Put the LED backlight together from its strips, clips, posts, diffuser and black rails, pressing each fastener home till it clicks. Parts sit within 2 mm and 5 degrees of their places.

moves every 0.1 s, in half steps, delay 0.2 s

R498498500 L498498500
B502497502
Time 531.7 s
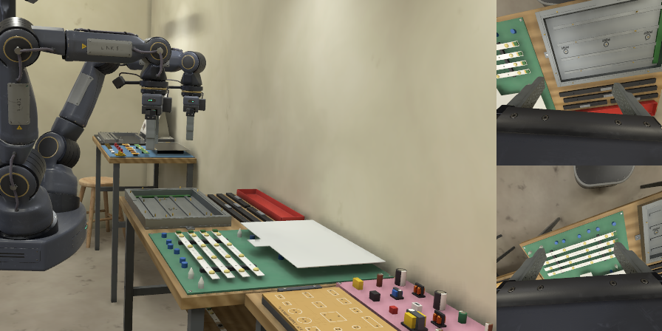C509 R442549611500600500491500600110e370490580 L456553707500600500491500600110e380493729

B507489508
B514478517
L501500496 B521467525
B527458531
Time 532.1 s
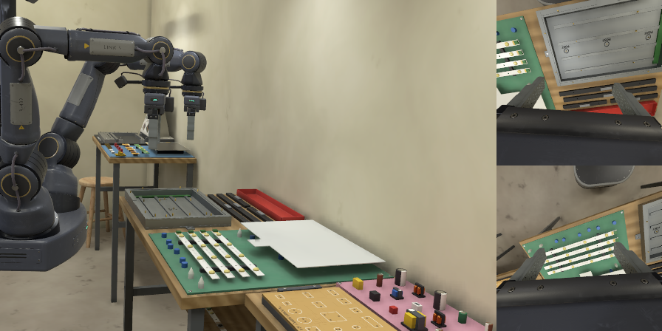C509 R445548610500600500489500599110e372490579 L457552706500600500489500599110e381493727

B532452536
B535449539
B535449539
B533450538
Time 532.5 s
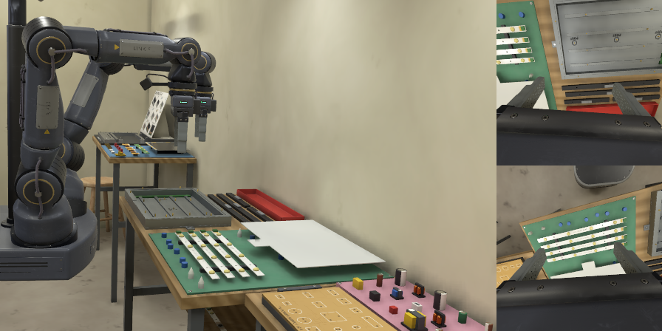C509 R463548603500600500480500598110e392490566 L466552700500600500480500598110e388493715

B531453536
B526461530
B521469524
R495498505 B514478517
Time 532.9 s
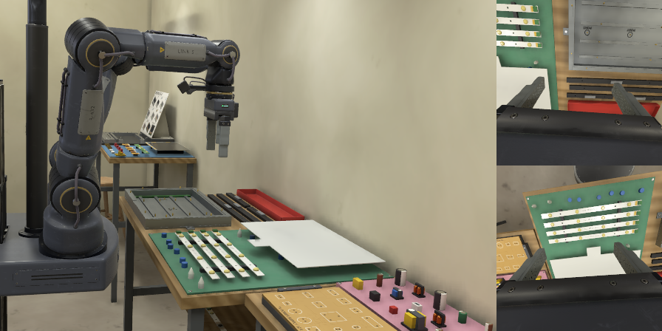C509 R485549597500600500469500595110e419490553 L477553694500600500469500595110e398493700

B507489509
hold
hold
hold
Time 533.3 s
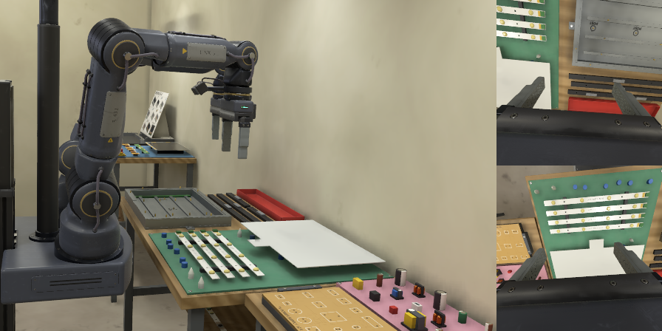C509 R493549596500600500465500594110e432490548 L481552692500600500465500594110e402493694

hold
hold
hold
hold
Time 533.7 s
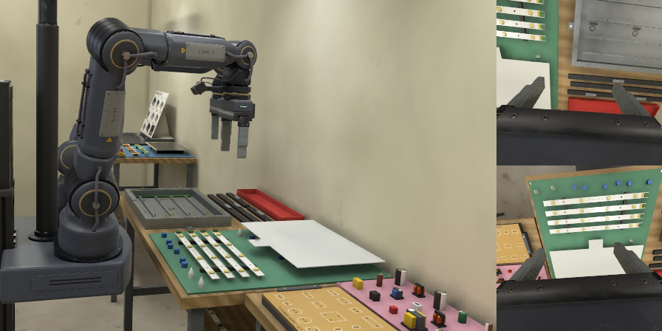C509 R493549597500600500465500594110e432490548 L481553693500600500465500594110e402493694

R503500488 L498504491500504500460
R509502471 L496510481500510500460
R518502443 L494518464500518500460
R527504422 L492526449500526500500
R532506407 L492534437500532500500
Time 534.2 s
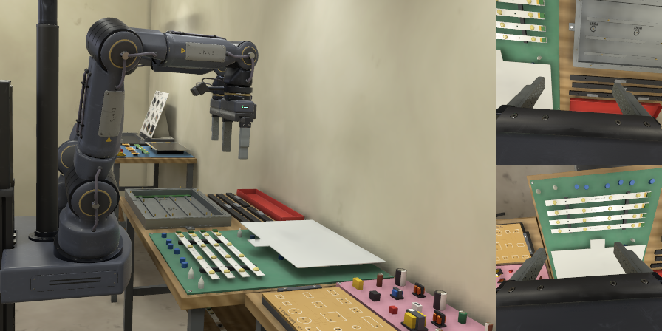C509 R494549594500600500465500594110e431490547 L481554691500600500468500595110e403493694

R537506398 L491538432500536500460
R537506396 L492538430500536498460
R537506394 L490538428499538498461
R537508396 L490538428498538500500
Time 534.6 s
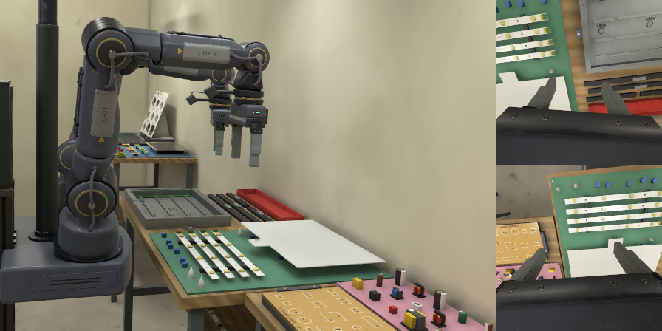C509 R501550575500600500465500594110e429490546 L480561678499600500490500600066e403492692

R537508396 L490538430500536500500
R539506396 L492538430500536500500
R537506398 L491538432500536500500
R537506396 L490538430500536500500
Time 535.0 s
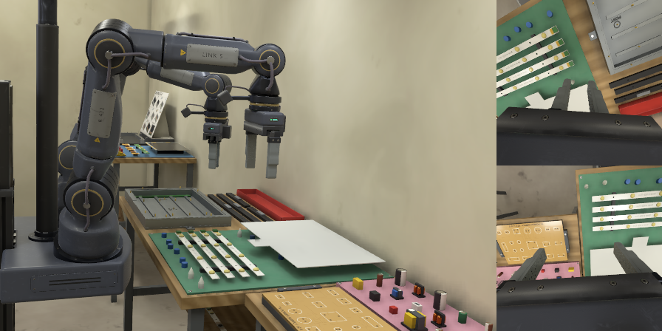C509 R510552552500600501465499594110e432491546 L478570663500600500518500598027e406493690

R537506398 L490538430498536500500
R536506400 L491538432498536500500
R537506398 L492538430500538500500
R535506404 L492538430500536500500
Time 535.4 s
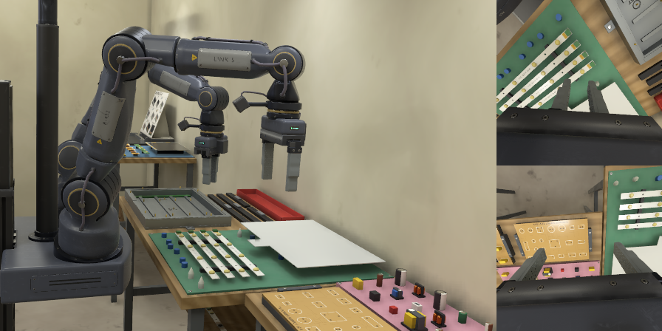C509 R519554529499600501465499594110e442494545 L476578647500600500544500590027e413494686

R530504415 L489538432498536500500
R520502441 L489538434498536500500
R511500463 L489538432500536500500
R504500482 L492538430500536500500
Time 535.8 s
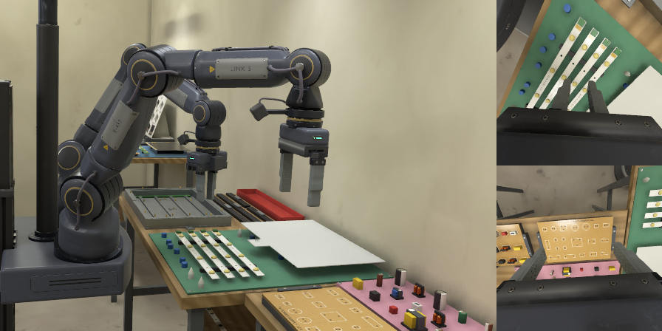C509 R527555508499600501465499594110e455502540 L475587632500600500567500574027e421497680

L491536432498536500500
L489538432499536498500
L490540436500534498500
L494550449500526500500
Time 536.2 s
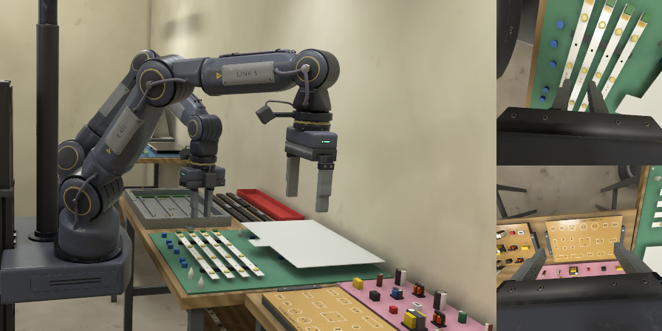C509 R528556503500600500465500594110e459505538 L473595617500600500585500553027e430502672

L495554468498516500500
L496546489498508500500
R495496503 L497532497
L498516501
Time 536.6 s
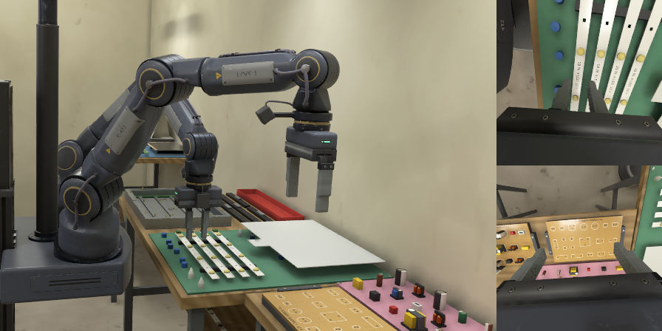C509 R529556503500600500465500594110e459505538 L472606606500600500594500535027e437507663

hold
hold
hold
hold
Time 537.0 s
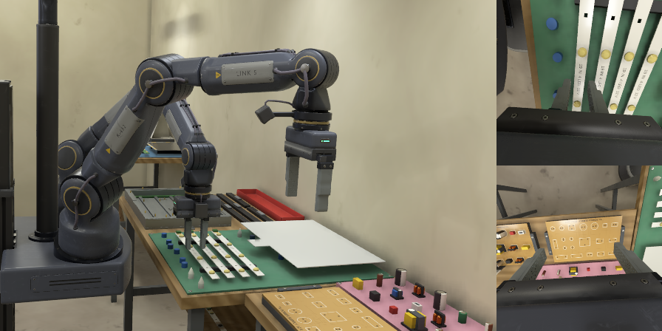C509 R528556503500600500465500594110e459505539 L472611605500600500594500534027e439509662

hold
R496496501
L496496501
R495496503
L498498501
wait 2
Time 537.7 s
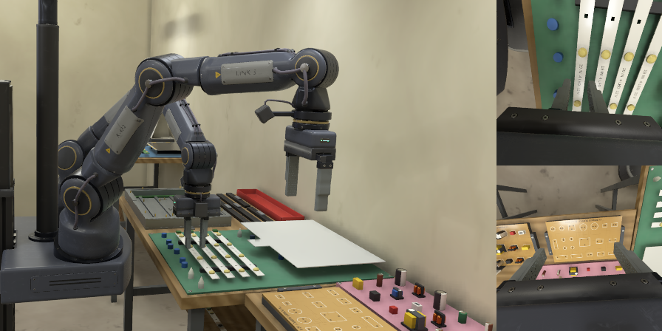C509 R528556503500600500465500594110e458505539 L472610605500600499594500534027e438509662

L498508501
L498516501
L498520501
L498518501
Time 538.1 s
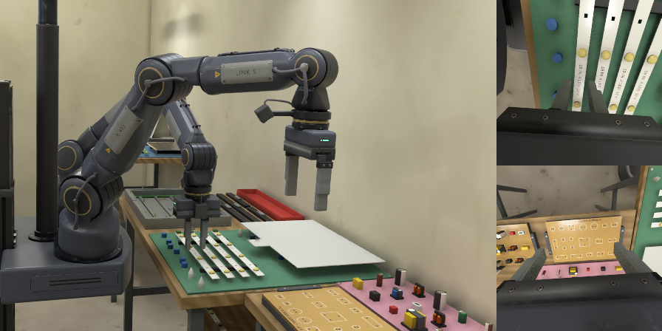C509 R528555503500600500465500594110e458505539 L472612605500600499594500534027e439509662

L498512501
hold
hold
L498498500502500500473
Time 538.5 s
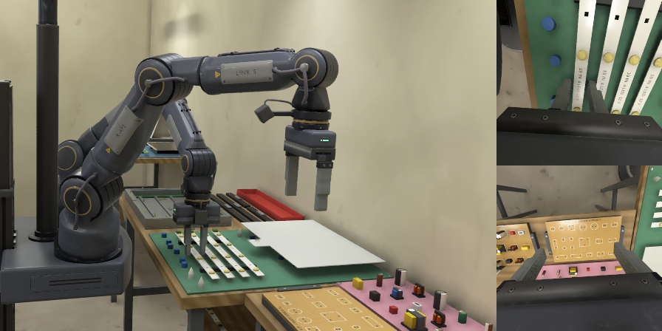C509 R528555503500600500465500594110e458505539 L472615605500600499594500534027e440511661

hold
hold
hold
hold
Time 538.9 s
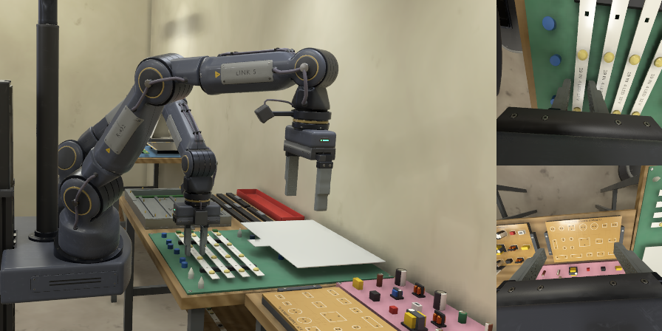C509 R528555503500600500465500594110e458505539 L472615605500600500594500534026e440511660

hold
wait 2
L498478501
L495454503
L490434514
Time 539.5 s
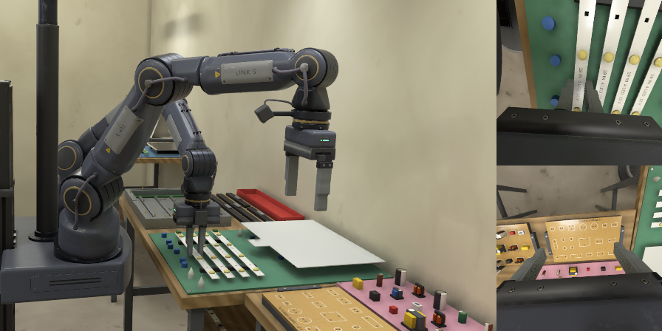C509 R528555503500600500465500594110e458505539 L472615605500600500594500534017e440511660

L486426532
L473448561
L461474587500500500500
L455492602e449472576
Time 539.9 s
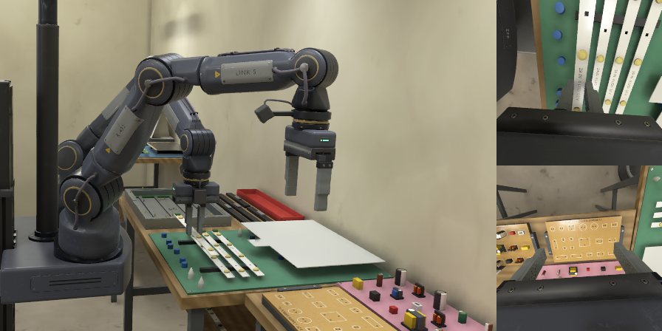C509 R528555503500600500465500594110e458505539 L470601610500600500594500534017e434505666

L455498602e448478572
L455502602
L456502599
L455500602
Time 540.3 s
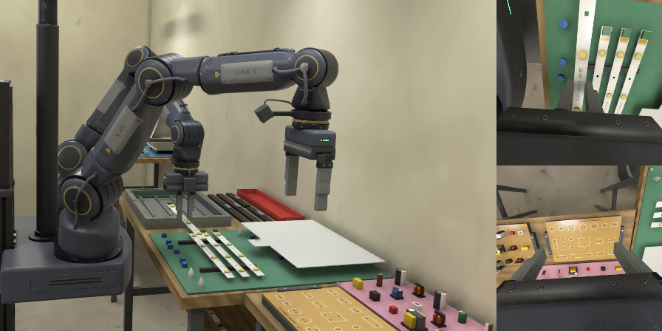C509 R528555503500600500465500594110e458505539 L461600631500600500594500534017e422498682

L456500600
L456500600
L456502600
L456502600
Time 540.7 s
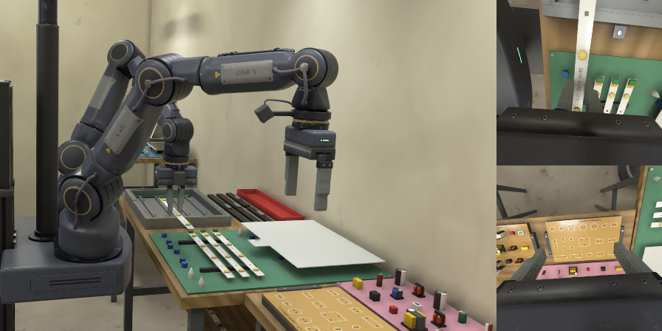C509 R528555503500600500465500594110e458505539 L452600653500600500594500534017e407494694

L456500600
L456500600
L456500599
L455500602
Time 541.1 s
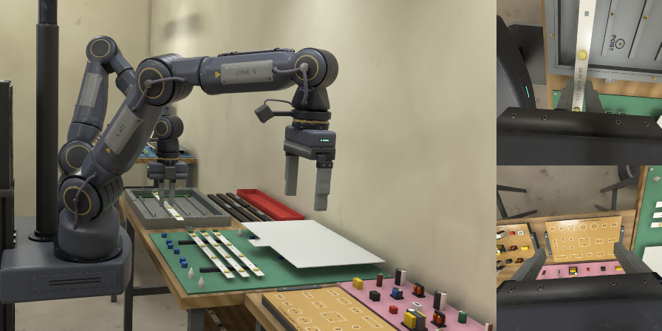C509 R528555503500600500465500594110e459505538 L443601675500600500594500534017e389492699

L456500600
L456502599
L458502599
L461500596
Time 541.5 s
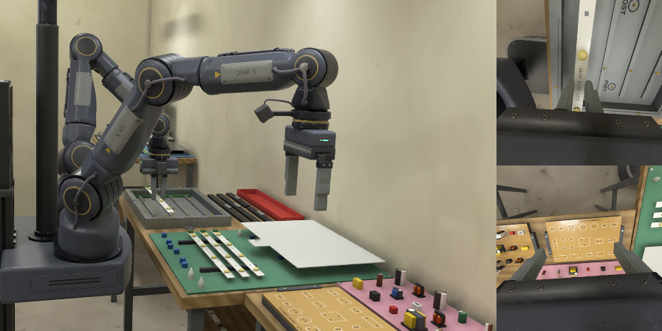C509 R528555503500600500465500594110e459505538 L433601696500600500594500534017e375491697

L463500586
L473500561
L483500537
L492498519
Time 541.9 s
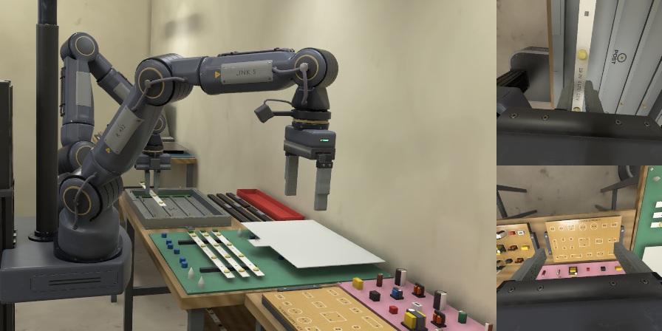C509 R528555503500600500465500594110e459505538 L426601714500600500594500534017e371490695

hold
hold
hold
hold
hold
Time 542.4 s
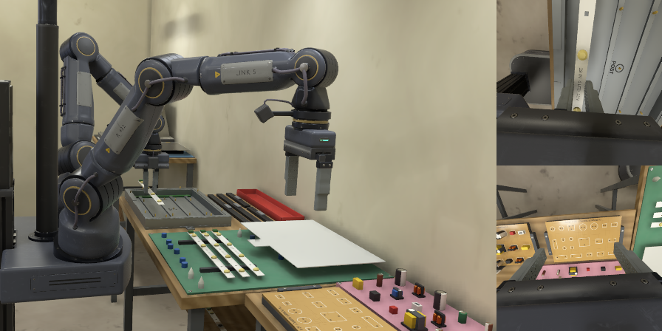C509 R528555503500600500465500594110e459505539 L424601719500600500594500534017e371490695

L500500498
hold
L498500500
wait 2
L497506503
L496514507
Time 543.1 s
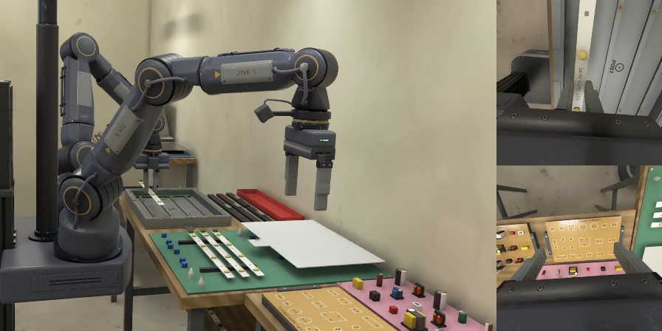C509 R528555503500600500465500594110e459505539 L424602719500600500594500534017e371490695

L492528515
L492538519
L492540519
L492534517
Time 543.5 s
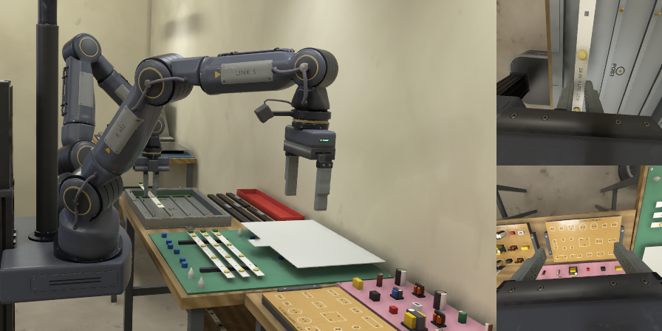C509 R528555503500600500465500594110e459505539 L424605720500600500594500534017e373491697

L494528509
L495524503
L498520500
L498516500
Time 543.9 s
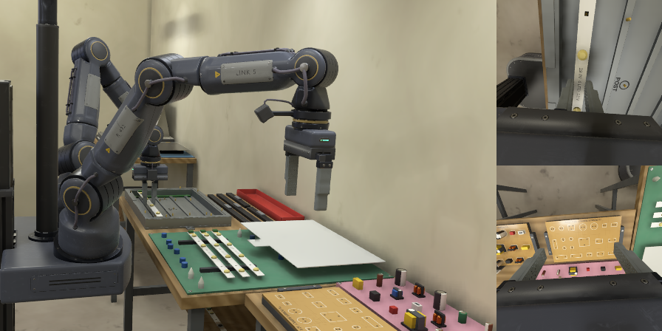C509 R528555503500600500465500594110e459505539 L422613724500600500594500534017e378493702

L498510500
hold
hold
L498502500500500500510
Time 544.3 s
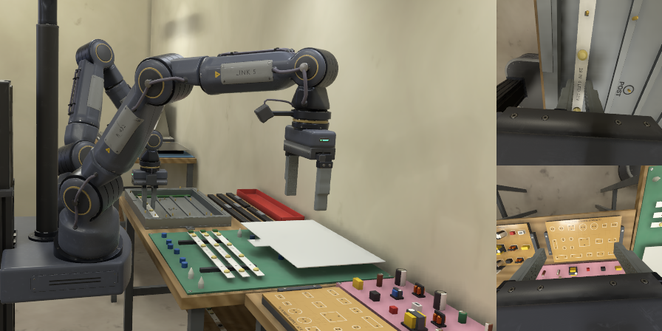C509 R528555503500600500465500594110e459505539 L422616723500600500594500534017e380494704

L498502500500500500508
hold
hold
L500488500
L500470500
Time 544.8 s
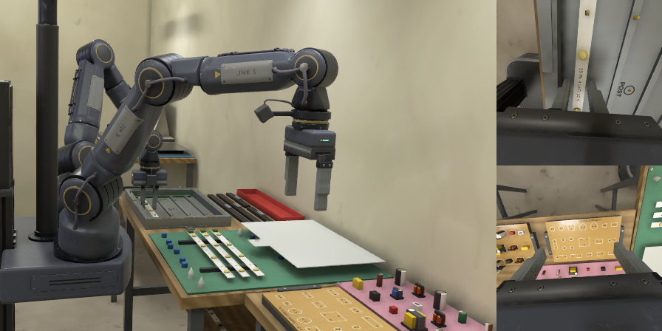C509 R528555503500600500465500594110e459505539 L422616723500600500594500534027e381494705

L501446494
L507424481
L518430457
L535458430
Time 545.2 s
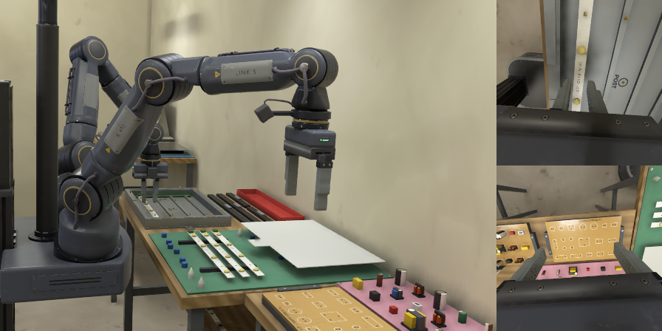C509 R528555503500600500465500594110e459505539 L423608722500600501594500534025e377492701

L546484410498500500503
L547496404
L549500398
L546502400
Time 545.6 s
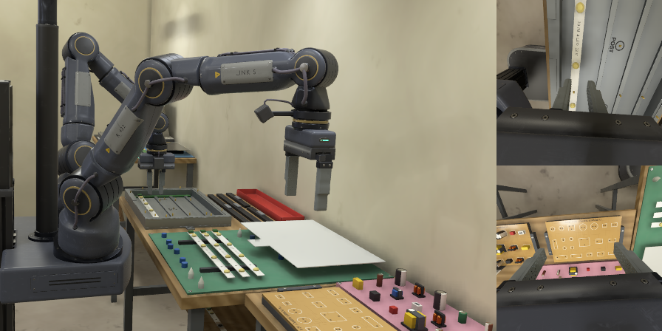C509 R528555503500600500465500594110e459505539 L431600707500600500594500534025e372490695

L548504402
L548504402
L550502401
L548502400
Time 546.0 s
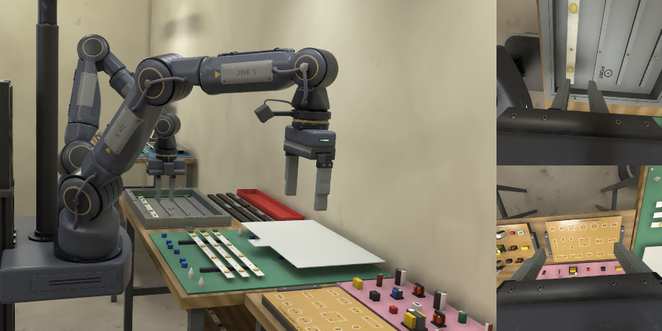C509 R528555503500600500465500594110e459505539 L442600685500600501594500534028e381491699

L548502402
L548502400
L548500400
L547500404
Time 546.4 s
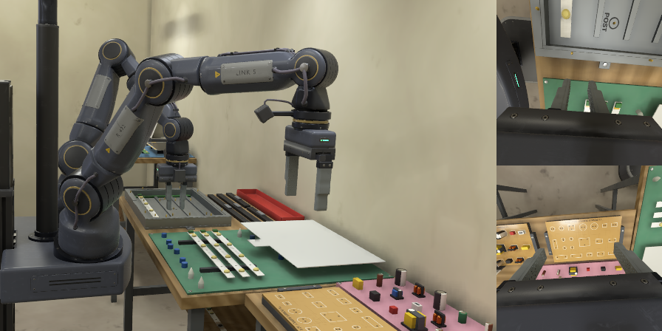C509 R528555503500600500465500594110e459505539 L453601663500600500594500534028e399493698

L550502403
L550502403e579526453
L547502404
L547502404
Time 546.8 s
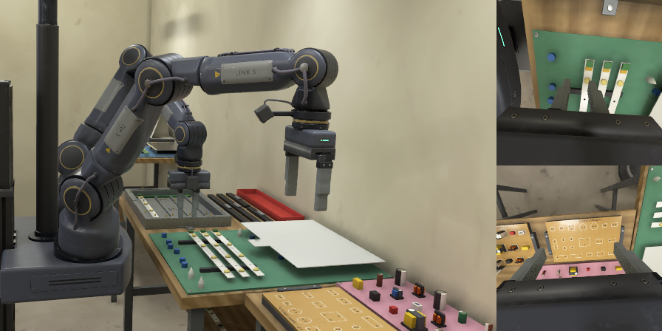C509 R528555503500600500465500594110e458505539 L462601644500600500594500534028e417497689

L548502402
L545502404
L541512415
L531530438
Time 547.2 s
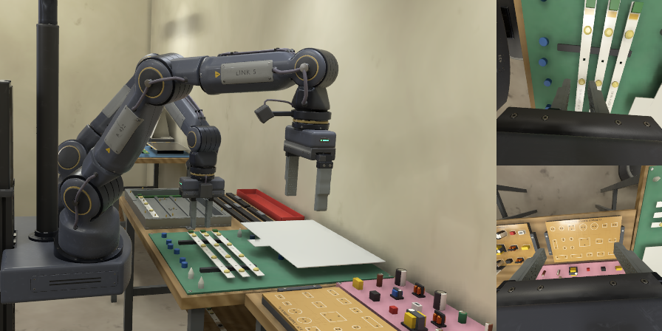C509 R528555503500600500465500594110e458505539 L475602621500600500594500534028e431503676

L518540465
L505536487
L499524498
L498510501
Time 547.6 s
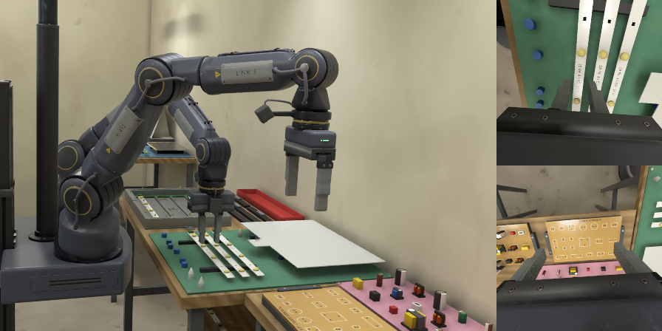C509 R528556503500600500465500594110e458505539 L481609609500600500594500534028e440511665

hold
hold
hold
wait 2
L498498501
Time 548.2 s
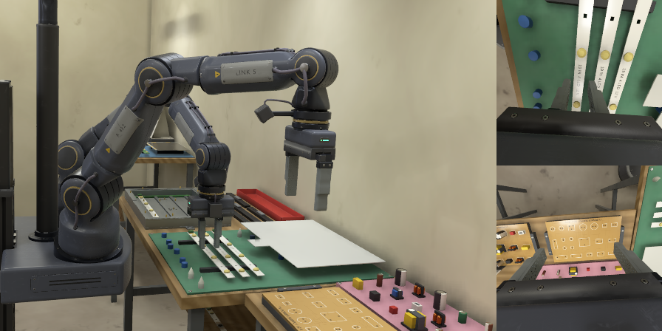C509 R528555503500600500465500594110e458505539 L481611609500600500594500534028e442512664

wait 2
L498506501
L496514501
L496520501
L498518501
L498510501
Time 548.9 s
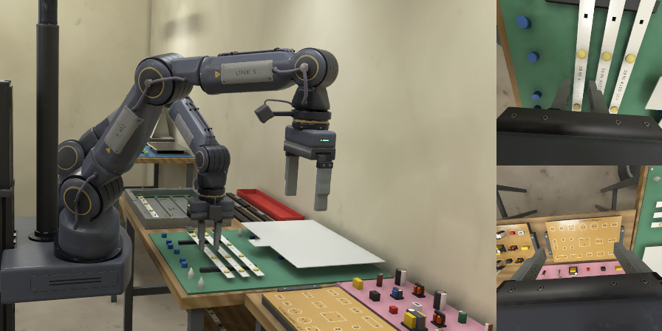C509 R528555503500600500465500594110e458505539 L480613609500600500594500534028e442512663

hold
hold
L498500501500500500472
hold
hold
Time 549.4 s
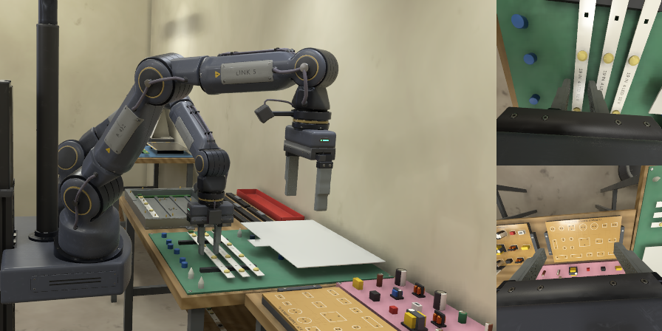C509 R528555503500600500465500594110e458505539 L480615609500600500594500534028e443513663

L498498500
hold
hold
hold
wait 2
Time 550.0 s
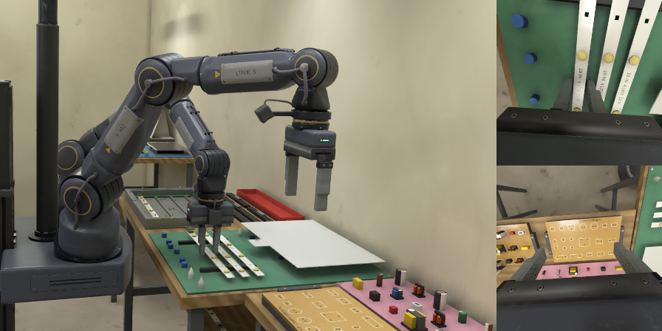C509 R528555503500600500465500594110e458505539 L480615609500600500594500534018e443514663

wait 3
L498478501
L497454503
L492434515
L486426534
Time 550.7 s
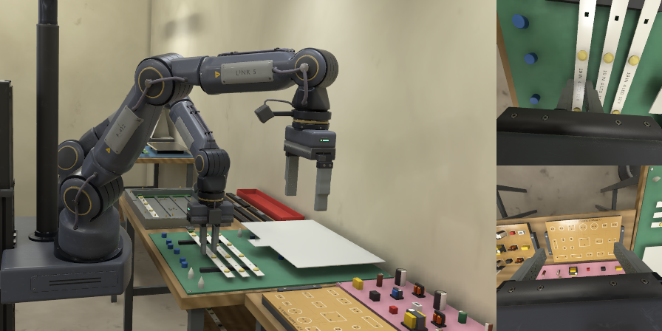C509 R528555503500600500465500594110e458505539 L480615609500600500594500534017e442513663

L475448562
L465474588
L460494599
L459498603
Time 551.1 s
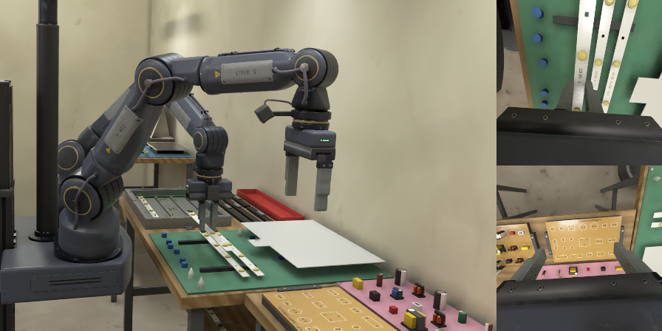C509 R528555503500600500465500594110e458505539 L478601616501600500594500534017e435505671

L459500603
L460500601
L459502603
L460502601
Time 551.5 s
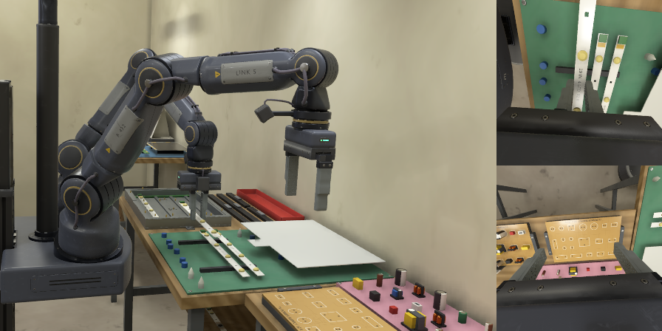C509 R528555503500600500465500594110e458505539 L470600638500600500594500534017e423499686

L460500601
L460500599
L459500605
L461500604
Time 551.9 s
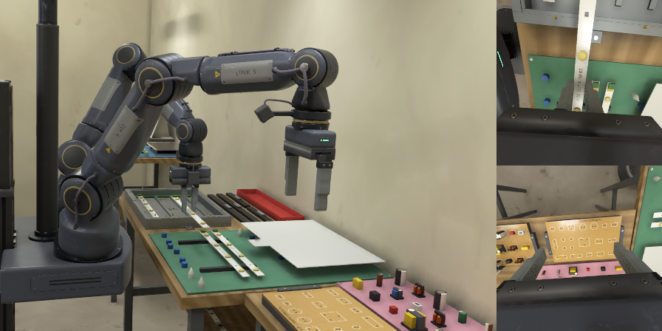C509 R528555503500600500465500594110e458505538 L461600660500600500594500534017e409496697

L460500601
L460502601
L459502603
L461500604
